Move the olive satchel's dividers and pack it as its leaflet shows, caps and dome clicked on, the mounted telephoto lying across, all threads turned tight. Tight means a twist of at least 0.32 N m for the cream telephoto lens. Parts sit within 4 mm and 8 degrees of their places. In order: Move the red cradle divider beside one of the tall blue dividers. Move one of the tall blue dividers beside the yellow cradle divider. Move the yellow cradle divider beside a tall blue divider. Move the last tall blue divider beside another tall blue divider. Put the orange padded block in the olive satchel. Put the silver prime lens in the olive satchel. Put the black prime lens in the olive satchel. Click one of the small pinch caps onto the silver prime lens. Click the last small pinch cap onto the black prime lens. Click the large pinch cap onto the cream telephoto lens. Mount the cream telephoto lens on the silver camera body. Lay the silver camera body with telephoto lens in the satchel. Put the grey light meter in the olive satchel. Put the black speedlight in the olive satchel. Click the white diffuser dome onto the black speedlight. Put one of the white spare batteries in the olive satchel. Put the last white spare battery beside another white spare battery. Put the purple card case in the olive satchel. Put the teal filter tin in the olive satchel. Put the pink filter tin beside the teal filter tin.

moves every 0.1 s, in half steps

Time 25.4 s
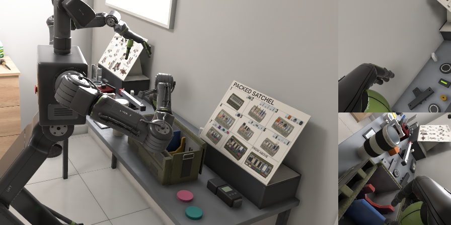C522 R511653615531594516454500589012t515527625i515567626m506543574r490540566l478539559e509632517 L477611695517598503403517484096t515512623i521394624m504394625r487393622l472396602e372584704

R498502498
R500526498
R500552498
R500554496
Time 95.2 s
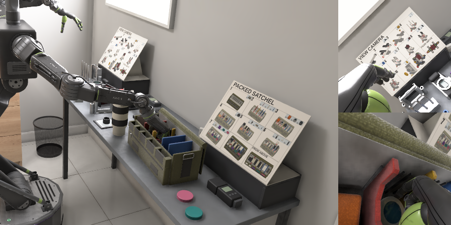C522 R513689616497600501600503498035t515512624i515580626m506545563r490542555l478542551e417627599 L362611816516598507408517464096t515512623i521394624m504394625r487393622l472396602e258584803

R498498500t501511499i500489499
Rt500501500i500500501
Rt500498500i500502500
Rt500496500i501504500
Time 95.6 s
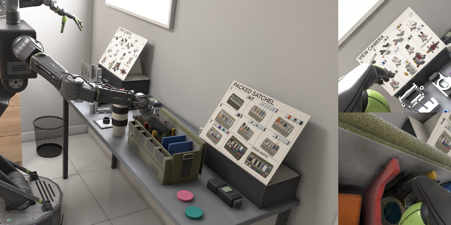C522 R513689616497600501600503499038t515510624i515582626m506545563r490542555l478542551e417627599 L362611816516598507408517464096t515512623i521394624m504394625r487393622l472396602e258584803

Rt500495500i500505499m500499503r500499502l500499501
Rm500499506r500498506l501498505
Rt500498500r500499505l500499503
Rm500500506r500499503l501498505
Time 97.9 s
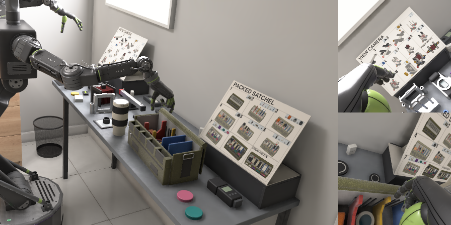C522 R513648616497600501600503498044t515506624i515587625m506544574r490540566l479539560e419615597 L362611816516598507408517464096t515512623i521394624m504398625r487395622l472396602e258584803

Li495500500m501555473r501552487l503537506
Li495500500m502551457r502562457l507561486
Lm502528461r502542447l506554460
Lm501509478r502514461l505527456
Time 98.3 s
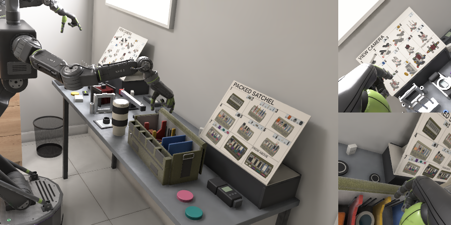C522 R513648616497600501600503498044t515506624i515587625m506544574r490540566l479539560e419615597 L362611816516598507408517464072t515512623i515395624m506455582r489460576l479461579e258584803

Lm501503491r501502487l501504474
Lm500501494r500500498l500500491
Lm500500496r500500498
Lr500499497l500500498
Lr500500498l500500498
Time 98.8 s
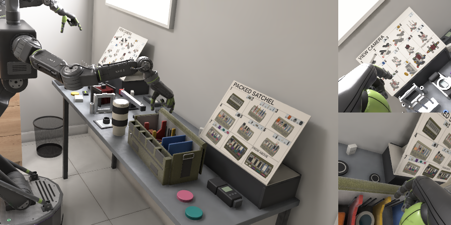C522 R513648616497600501600503498044t515506624i515587625m506544574r490540566l479539560e419615597 L362611816516598507408517464072t515512623i515395624m506457574r490460567l479462562e258584803

Lt500499501i500502501r500500498l500499497
R485490509500496500500 L499506490498492502500t500488502i500510502
R468478525502490498500 L500518476493478507500t500488501
R448468540503484494500 L501526466491470511500t500488501
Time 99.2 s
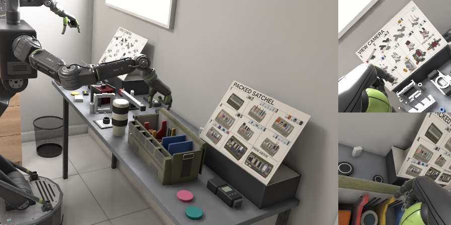C522 R509645620498600502600502503044t515506624i515587625m506544574r490540566l479539560e417615595 L362614813512599505412513454057t515503624i515404626m506457574r490460566l479461560e259579802

R435460551503478492500 L503528462491468511500t500493500i500504500
R427454560503474494500 L503528462491468509500i500504500
R422452566503472494500 L503530464489468509500t500504498
R420452567503472494500 L503530466489468509500t500502500i500501500
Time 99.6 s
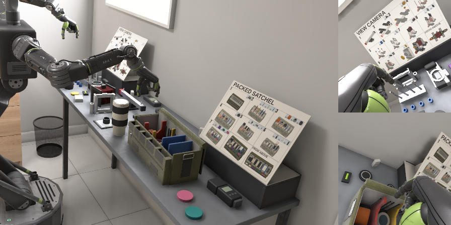C522 R496637631503600503598497520044t515506624i515587625m506544574r490540566l479539560e409610586 L363620805504600500423503436051t515498625i515408626m506457574r490460566l479461560e266564798

R420450567503472494500 L503528464491468511500t500491500i500510500m500500498r500500499l500500499
R422450566505472492500 L502520474493476507500t500498500i500501500m500499500r500500501l501500500
R422452564505472492500 Lt500487500i500512500m500500498r500500499l500500499
R422452566503472494500 L496500498498498500500t500504500i500495500m500500501r500500501l501500500
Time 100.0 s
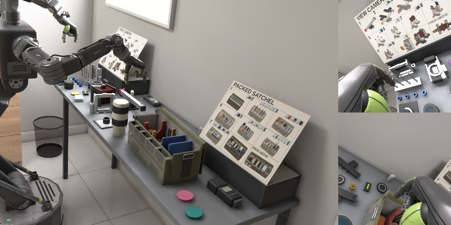C522 R478626646508600506591490541044t515506624i515587625m506544574r490540566l479539560e403605581 L364624800499600496435496424040t515491625i515416626m506456573r490460566l479461559e274555795

R420450567503472494500
R422450568504472494500 Li500492499
R422450566505472492500
R429454560503474494500
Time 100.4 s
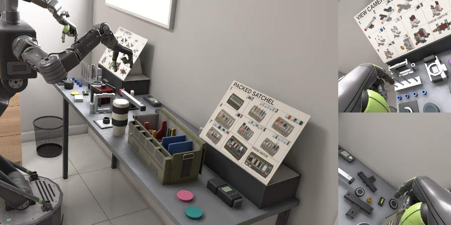C522 R461616661512599510580485558044t515506624i515587625m506544574r490540566l479539560e403605581 L363624800499600495435496424050t515497625i515409625m506457574r490460566l479461559e274555795

R437462553502478496500
R457474536502486496500
R481486516
R496496504500498500500
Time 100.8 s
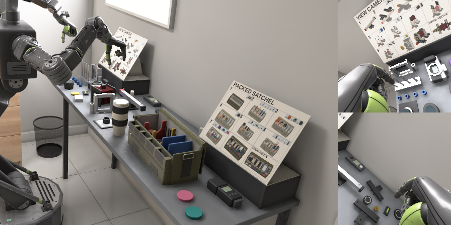C522 R454611667513598512574482565044t515506624i515587625m506544574r490540566l479539560e406606584 L363624800499600495435496424050t515498625i515409625m506457574r490460566l479461559e274555795

hold
hold
hold
L498500502
L498500504
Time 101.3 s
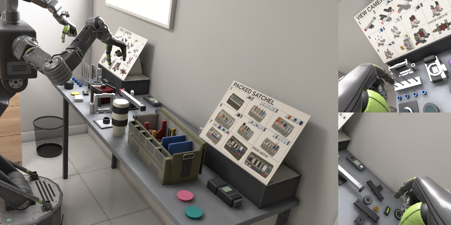C522 R454611667513598512574482565044t515506624i515587625m506544574r490540566l479539560e407606584 L363624800499600495435496424050t515498625i515409625m506457574r490460566l479461559e274556795

hold
hold
L496502500
L496524500
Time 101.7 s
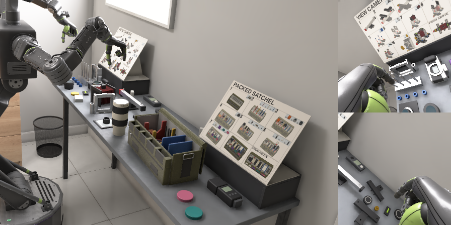C522 R454611667513598512574482565044t515506624i515587625m506544574r490540566l479539560e407606584 L363625800499600495435496424050t515498625i515409625m506457574r490460566l479461559e274556795

L498550502
L498576502
R500498500 L498592502
L498600502
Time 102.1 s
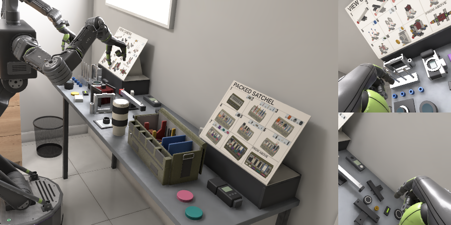C522 R454611667513598512574482565044t515506624i515587625m506544574r490540566l479539560e407606584 L363640800499600495435495424050t515498625i515409625m506457574r490460566l479461559e279559800

L500604500
L498604498500502500500
L498604500
L498604500
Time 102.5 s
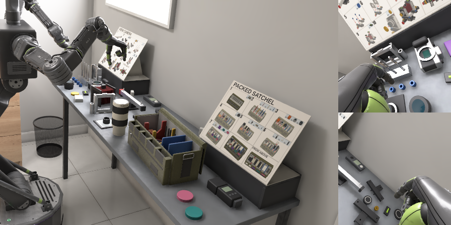C522 R454611667513598512574482565044t515506624i515587625m506544574r490540566l479539560e407606584 L363662800498600495435495424050t515498625i515409625m506457574r490460566l479461559e289569808

L498602500
L498590500
L498574500
L498544498
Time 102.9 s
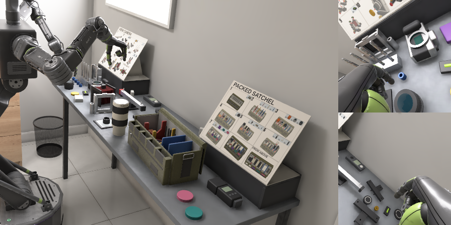C522 R454611667513598512574483565044t515506624i515587625m506544574r490540566l479539560e407606584 L363682800498600495435495424050t515498625i515409625m506457574r490460566l479461559e299582814

hold
hold
hold
L496516504
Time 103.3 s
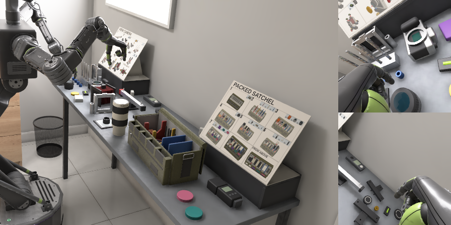C522 R454611667513598512574482565044t515506624i515587625m506544574r490540566l479539560e406606584 L363684800498600495435495424050t515498625i515409625m506457574r490460566l479461559e300584815

L495532508
L496536506e518520504
Re496494498 L498528502e520510502
L498514498500502500500e512504501
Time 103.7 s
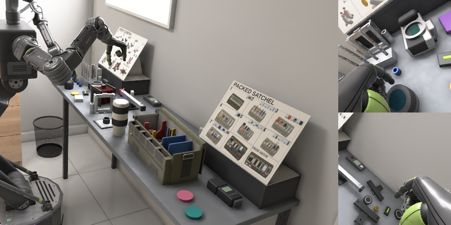C522 R454612667513599511574483565044t515506624i515587625m506544574r490540566l479539560e406606584 L362691801498600495435495424050t515498625i515409625m506457574r490460566l479461559e303588816

Le504500500
hold
hold
Lt500497499i500506500
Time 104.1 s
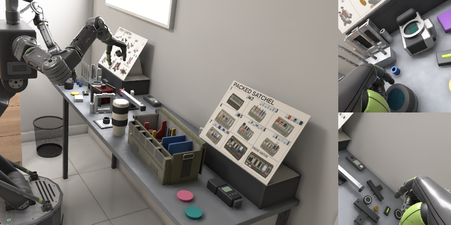C522 R454612667513598512574483565044t515506624i515587625m506544574r490540566l479539560e406605583 L362692801498600495435495424050t515498625i515409625m506457574r490460566l479461559e304588816

hold
Lt500496500i500506500
Lt500495500i500506500
Lt500494500i500506500
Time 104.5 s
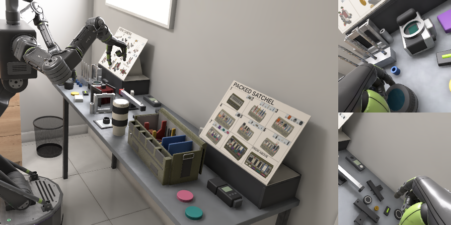C522 R454612667513598512574483565044t515506624i515587625m506544574r490540566l479539560e406605584 L362692801498600495435495424042t515493624i515416625m506457574r490460566l479461559e304588816

Li500501500
Lt500496500
Lt500494500i500507500m500500499r500500499
Lt500486499i501516499m500500497r500500497l500500498
Lt501480498i502522497
Lm500500497r500500497l500500497
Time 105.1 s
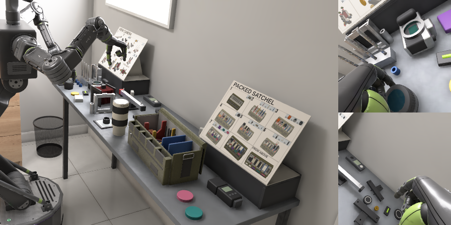C522 R454612667513598512574483565044t515506624i515587625m506544574r490540566l479539560e406605584 L362692801498600495435495424036t515489624i515420625m506456572r490460564l479461558e304588816

Lt502478497i502521497m500500497r500500497
Lm500500497r500500497l501500498
Lm500500497r500500497l501499498
hold
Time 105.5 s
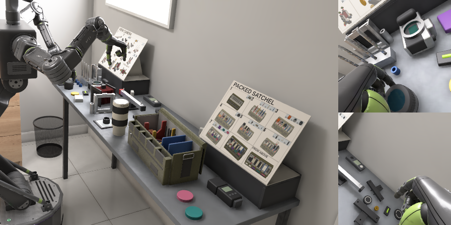C522 R454611667513598512574482565044t515506624i515587625m506544574r490540566l479539560e406605583 L362692801498600495435495424035t516488624i515419625m506456568r490460560l479460555e304588816

L498496500t501479497m500500497r500500497l500500498
L498476502
L498454502m500500497r500499498l500500498
L500430500
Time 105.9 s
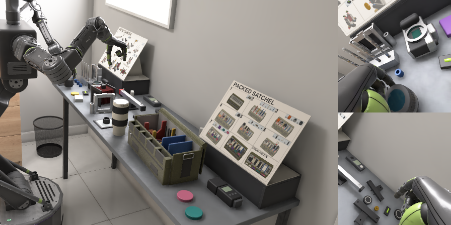C522 R454612667513598512574483565044t515506624i515587625m506544574r490540566l479539560e406605583 L362685801498600495435495424035t515488624i515419625m506456565r491460558l479460553e301585815

L498414500e464438479
L498406500m500499498r499499499l500499499e462430473
L498404500500498500500e463430467
L500402500e463430461
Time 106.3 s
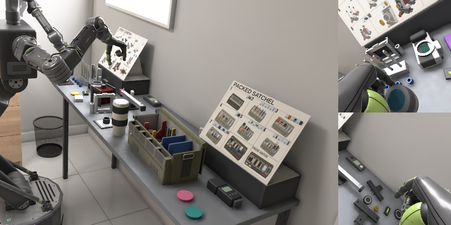C522 R454611667513598512574482565044t515506624i515587625m506544574r490540566l479539560e406605583 L362666801499600495435495424036t515488624i515419625m506455563r490459557l478459552e292571810

R498500500 L498402500r500499499l500499499e462432455
L498402500
L498404500
L498414500
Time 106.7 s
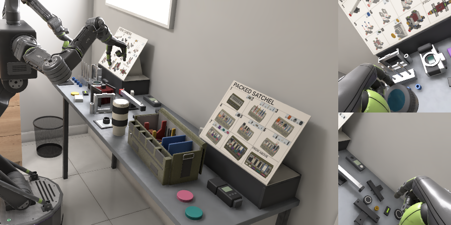C522 R454612667513598512574483565044t515506624i515587625m506544574r490540566l479539560e406606584 L362646801499600495435495424036t515488624i515419626m506455562r490458556l478458551e283558800

L498430500
L500458500
hold
hold
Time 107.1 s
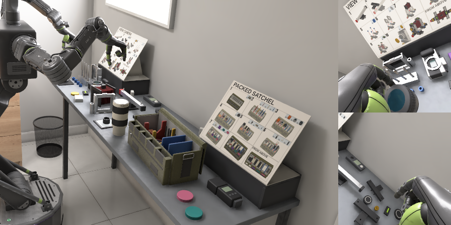C522 R454612667513598512574482565044t515506624i515587625m506544574r490540566l479539560e406606583 L362639801498600495435495424036t515488624i515419626m506455562r490458556l478458551e280554795

hold
hold
hold
B500497499
B501490494
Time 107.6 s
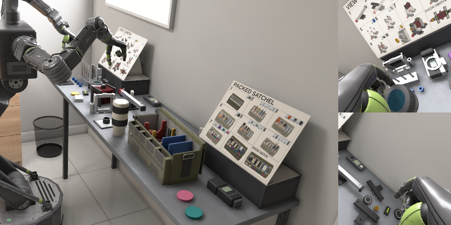C522 R454612667513598512574483565044t515506624i515587625m506544574r490540566l479539560e406606583 L363639801498600495435495424036t515488624i515419626m506455562r490458556l478458551e280554795

B502480488
B503469482
B504459477
B505452472
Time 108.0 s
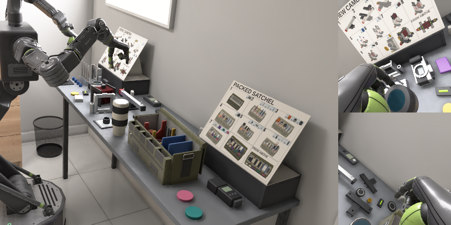C522 R460611651514598511577482561044t515506624i515587625m506544574r490540566l479539560e408605569 L375639789498600495431495428036t515488624i515419626m506455562r490458556l478458551e293553787

L501496494 B505447470
B505443468
B505442467
B505443467
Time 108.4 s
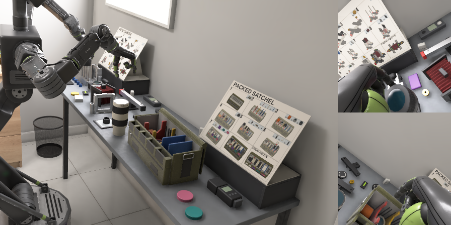C522 R471612617515598510583483554044t515506624i515587625m506544574r490540566l479539560e411606541 L399639763498600495424495435036t515488624i515419626m506455562r490458556l478458551e317554769

B505446469
B504451472
B504458475
B503467480
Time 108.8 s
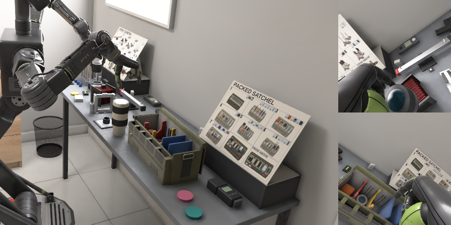C522 R477612585515598509587483546044t515506624i515587625m506544574r490540566l479539560e410606516 L419639738497600496419495441036t515488624i515419626m506455562r490458556l478458551e336554752

B502477487
B501488493
B502494496
B504490494
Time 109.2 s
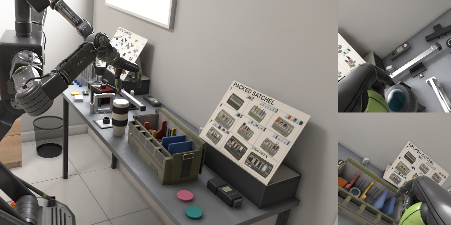C522 R478612576516598508588482544044t515506624i515587625m506544574r490540566l479539560e410606509 L424639730497600496417495444036t515488624i515419626m506455562r490458556l478458551e342554746

B508480488
B512469481
B515459475
B518451471
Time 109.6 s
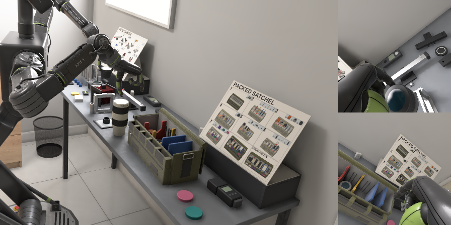C522 R482611560516598507590482539044t515506624i515587625m506544574r490540566l479539560e410605495 L436639717497600495415495448036t515488624i515419626m506455562r490458556l478458551e357553735

B519446468
B520443466
B520443465
B520445466
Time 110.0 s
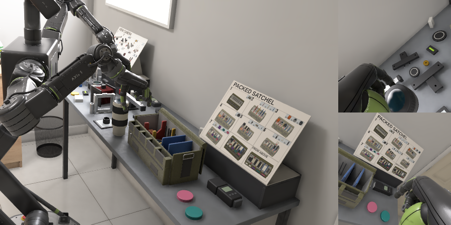C522 R490612526517598505594483530044t515506624i515587625m506544574r490540566l479539560e412606469 L460639686496600496410495457036t515488624i515419626m506455562r490458556l478458551e382554713

B518449469
B516455473
B514463477
B510472483
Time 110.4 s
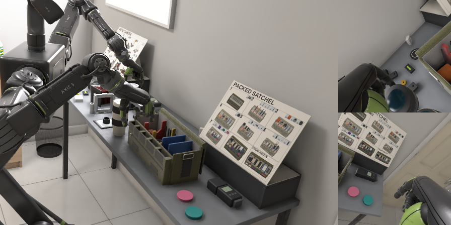C522 R493612496517598504596483522044t515506624i515587625m506544574r490540566l479539560e410605447 L477639659496600497407495465036t515488624i515419626m506455562r490458556l478458551e401554694

B506483490
hold
hold
hold
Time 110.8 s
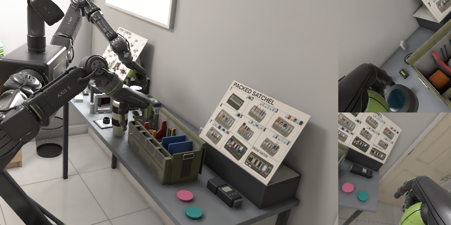C522 R493612491517598504596482520044t515506624i515587625m506544574r490540566l479539560e410606443 L479639654496600496406495467036t515488624i515419626m506455562r490458556l478458551e404554689

hold
hold
hold
hold
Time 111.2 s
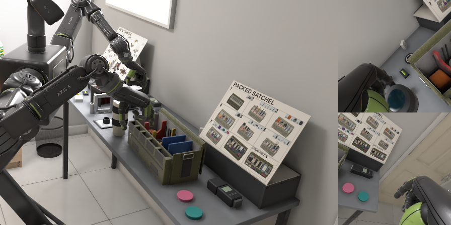C522 R493612491517598504596483520044t515506624i515587625m506544574r490540566l479539560e410606443 L480639654496600496406495466036t515488624i515419626m506455562r490458556l478458551e405554689

hold
hold
L498474502
L498446500
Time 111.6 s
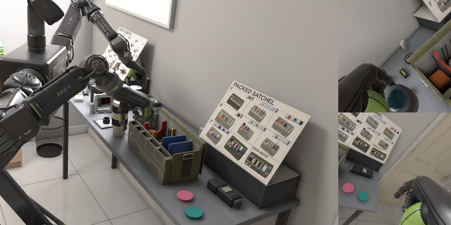C522 R493612491517598504596483520044t515506624i515587625m506544574r490540566l479539560e410606443 L480637654496600496406495466036t515488624i515419626m506455562r490458556l478458551e404553689

L498422498e465504509
L496408500e465510513
L496400500
L496404500
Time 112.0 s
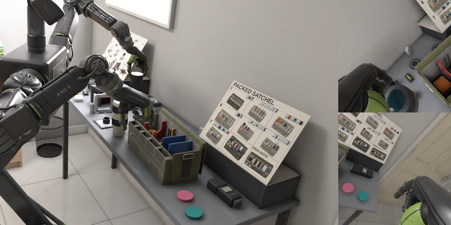C522 R493612491517598504596482520044t515506624i515587625m506544574r490540566l479539560e410606443 L479619654496600497406495466036t515488624i515419626m506455562r490458556l478458551e396553690

L498438500
hold
hold
hold
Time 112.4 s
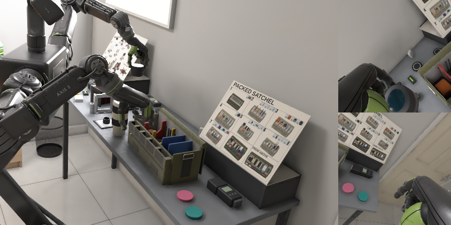C522 R493612491517598504596482520044t515506624i515587625m506544574r490540566l479539560e410606443 L479611654496600497406495466036t515488624i515419626m506455562r490458556l478458551e394552688

L498498502
hold
hold
L496498504500502500500
L493498511500504500500e494520518
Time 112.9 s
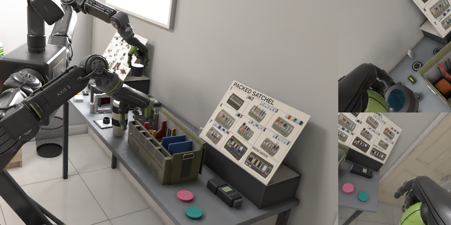C522 R493612491517598504596482520044t515506624i515587625m506544574r490540566l479539560e410606443 L479612654496600497406495467036t515488624i515419626m506455562r490458556l478458551e394552689

L488498519498506500500e491534529
L484498525498508502500e487546537
R498498502 L480500528500510502500e488560543
L478504528500514500500e488574547
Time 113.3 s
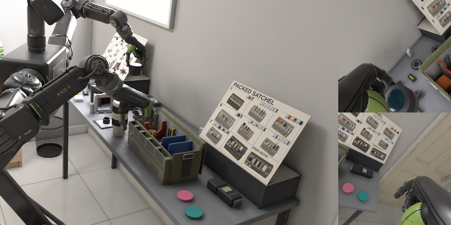C522 R493612491517598504596483520044t515506624i515587625m506544574r490540566l479539560e410606443 L476612658495600496404494473036t515488624i515419626m506455562r490458556l478458551e391562697

L478508528500516500500e490584547
L480512528500518502500e496592544
L480514524500520502500e503596536
L482518519502520502500e509598531
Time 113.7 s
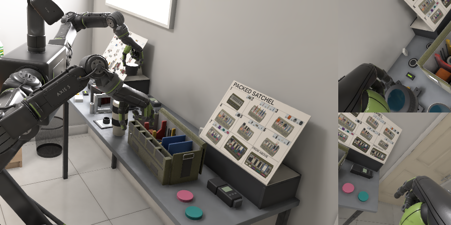C522 R493612491517598504596482520044t515506624i515587625m506544574r490540566l479539560e410605443 L472615664495600497401494486036t515488624i515419626m506455562r490458556l478458551e390583706

L485520513502520500500e514592521
L487518509500520500500
L490516503500520500500
L492516501500518500500
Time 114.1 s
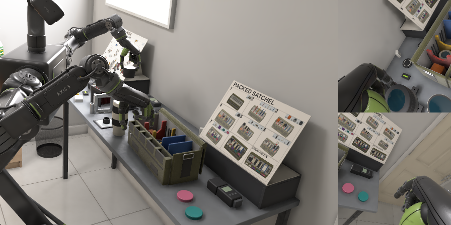C522 R493612491517598504596482520044t515506624i515587625m506544574r490540566l479539560e410605443 L470619666495600498400495501036t515488624i515419626m506455562r490458556l478458551e394603710

L496512500500514500500
L496506498500510500500
L496502498
hold
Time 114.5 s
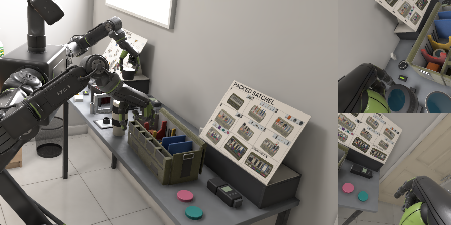C522 R493612491517598504596483520044t515506624i515587625m506544574r490540566l479539560e410605443 L469621666495600498401495509036t515488624i515419626m506455562r490458556l478458551e397611710

L498498500
hold
hold
Le508508499
hold
